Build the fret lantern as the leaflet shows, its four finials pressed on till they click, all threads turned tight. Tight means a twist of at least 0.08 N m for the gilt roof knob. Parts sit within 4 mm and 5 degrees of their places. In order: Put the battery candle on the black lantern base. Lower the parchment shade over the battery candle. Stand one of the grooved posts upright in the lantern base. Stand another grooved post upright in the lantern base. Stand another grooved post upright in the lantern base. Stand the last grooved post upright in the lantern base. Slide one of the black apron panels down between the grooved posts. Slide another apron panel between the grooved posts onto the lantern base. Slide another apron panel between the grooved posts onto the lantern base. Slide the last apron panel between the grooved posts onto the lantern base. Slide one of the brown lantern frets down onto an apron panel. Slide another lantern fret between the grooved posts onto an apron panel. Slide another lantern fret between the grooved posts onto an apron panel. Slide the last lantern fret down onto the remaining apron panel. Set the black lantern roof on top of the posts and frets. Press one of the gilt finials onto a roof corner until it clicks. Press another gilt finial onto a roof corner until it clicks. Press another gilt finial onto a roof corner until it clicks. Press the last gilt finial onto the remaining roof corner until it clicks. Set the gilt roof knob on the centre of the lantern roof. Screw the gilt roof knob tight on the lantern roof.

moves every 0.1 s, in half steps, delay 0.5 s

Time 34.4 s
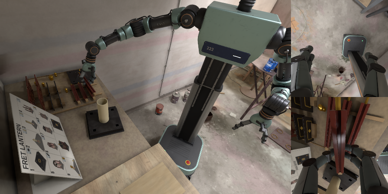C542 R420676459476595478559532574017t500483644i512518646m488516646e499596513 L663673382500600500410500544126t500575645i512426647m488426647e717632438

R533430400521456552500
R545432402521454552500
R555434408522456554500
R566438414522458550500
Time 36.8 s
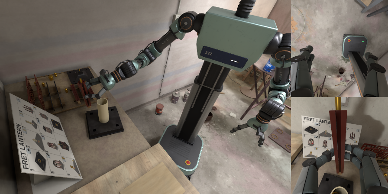C542 R446638391420535451442480579017t500483644i512518646m488516646e519634493 L663682381500600500410500544126t500575645i512426647m488426647e716638438

R501540502e499542498 L503542501e500542500
R503534501e499540498 L501536502e502540496
R503524501e495536499 L501524502e506538490
L501510502
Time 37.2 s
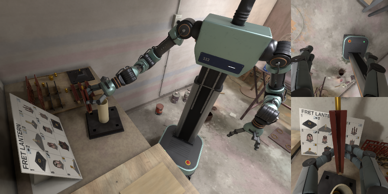C542 R446647391420535451442480579017t500483644i512517646m488516646e519643493 L663692382500600500410500544126t500575645i512426647m488426647e716648439

hold
hold
R502500503
hold
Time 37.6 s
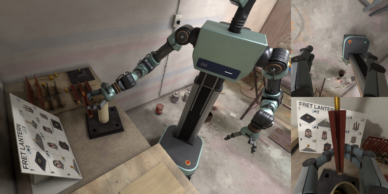C542 R446656391420535451442480579017t500482644i512517646m488515646e519652493 L663700382500600500410500544126t500575645i512426647m488426647e716657439

R503500498
R517500481497502499500
R533500458
R557502435493504500500
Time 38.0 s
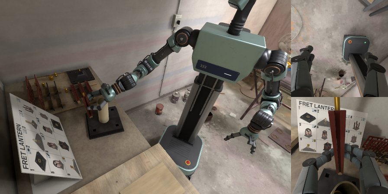C542 R446656391420535451442480579017t500482644i512517646m488515646e518654493 L663701382500600500410500544126t500575645i512426647m488426647e717659438

R578506423488506500500
R598512439486510499500
R609514472484512500500
R601518527483510498500
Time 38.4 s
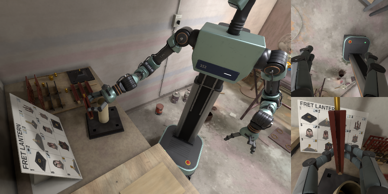C542 R448656388420535451443481580017t500482644i512517646m488515646e520656490 L663701382500600500410500544126t500575645i512426647m488426647e717659438

R582522575483510498500
R556524601486508499500
R535524600489506502500
R521524576494504501500
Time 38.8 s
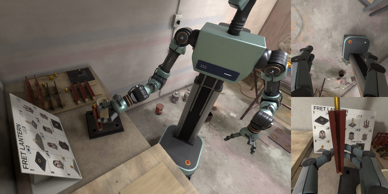C542 R465659375418531453447488584017t500482644i512517646m488515646e540666472 L663701381500600500410500544126t500575645i512426647m488426647e716659438

R511524547
R503514521
R502504508
hold
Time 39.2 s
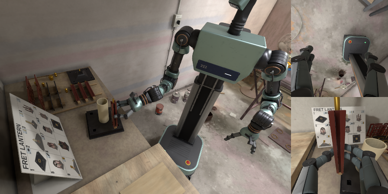C542 R481663390415527455453498588017t500482644i512517646m488515646e562671482 L663701382500600500410500544126t500575645i512426647m488426647e717659438

R501498502 L501498502
hold
hold
hold
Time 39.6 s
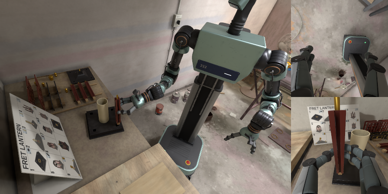C542 R483667398414526456454499589017t500482644i512517646m488515646e564671495 L663701382500600500410500544126t500575645i512426647m488426647e716659438

hold
R499500503
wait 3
R498500501498504501500
R497502499498508501500
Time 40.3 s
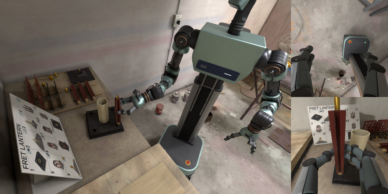C542 R483667398414526456454499589017t500482644i512517646m488515646e564671495 L663701381500600500410500544126t500575645i512426647m488426647e717659438

R496504498501510502500
R499504498501508502500
hold
hold
R499498503
